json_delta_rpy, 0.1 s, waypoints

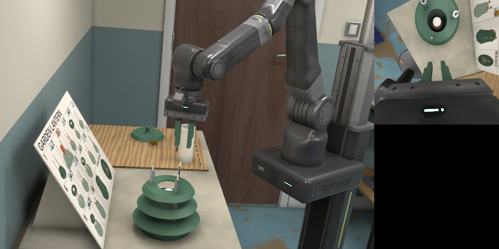R 559 -1 1022, 0 0 -100, 71 -71 0, 21. Base. Camera 1223 917 1478, -56 -76 -34, -82 56 9

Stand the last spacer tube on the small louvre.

{"arm": {"position": {"x": -57.4, "y": -72.1, "z": -4.0}, "rotation": {"roll": -0.3, "pitch": 0.2, "yaw": -10.3}}, "base": {"forward": -0.1, "left": 0.2, "turn_left": 0.0}}
